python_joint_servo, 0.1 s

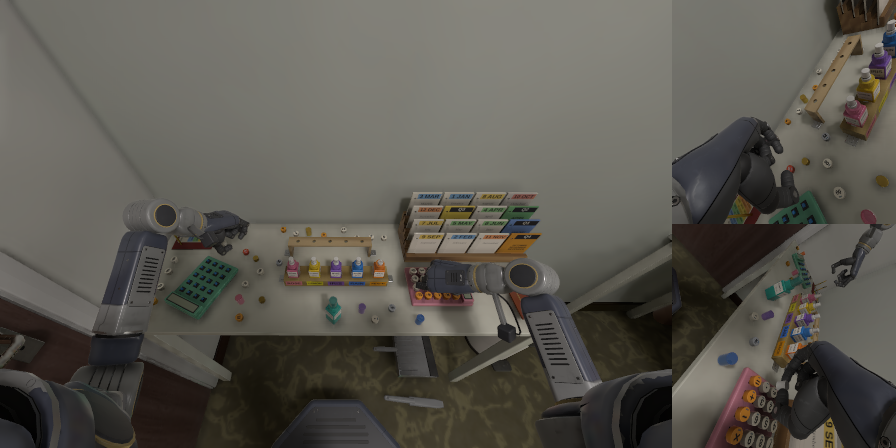R joints 94 35 -87 105 69 -76 -88, 422 -255 99, 40 -6 -91, 14 99 0, 1, tips 18 34 106, 19 57 108, 6 44 66, -10 40 59, -21 40 53. L joints 57 40 -52 93 50 -82 -24, 521 278 153, 0 0 -100, -87 49 0, 14, tips 17 -26 106, 17 -68 108, 7 -43 74, -10 -40 65, -22 -39 59. Torso joints 634. Base. Head 0 48. Camera 111 0 694, 67 0 -74, 0 -100 0
right.servo_j([1.640, 0.613, -1.517, 1.827, 1.213, -1.329, -1.538])
right.gripper.move(0.001)
right.move_thumb(0.018, 0.034, 0.106)
right.move_index(0.019, 0.057, 0.108)
right.move_middle(0.006, 0.044, 0.066)
right.move_ring(-0.010, 0.040, 0.059)
right.move_little(-0.021, 0.040, 0.053)
left.servo_j([1.002, 0.699, -0.907, 1.616, 0.870, -1.427, -0.416])
left.gripper.move(0.014)
left.move_thumb(0.017, -0.026, 0.106)
left.move_index(0.017, -0.068, 0.108)
left.move_middle(0.007, -0.043, 0.074)
left.move_ring(-0.010, -0.040, 0.065)
left.move_little(-0.022, -0.039, 0.059)
torso.move(0.634)
base.move(0.000, 0.000, 0.000)
head.move(0.001, 0.837)

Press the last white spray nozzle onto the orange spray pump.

right.servo_j([1.526, 0.578, -1.511, 1.894, 1.032, -1.251, -1.253])
right.gripper.move(0.000)
right.move_thumb(0.018, 0.037, 0.104)
right.move_index(0.020, 0.053, 0.106)
right.move_middle(0.006, 0.044, 0.065)
right.move_ring(-0.010, 0.041, 0.058)
left.move_ring(-0.010, -0.040, 0.066)
left.move_little(-0.021, -0.040, 0.059)
head.move(-0.001, 0.837)
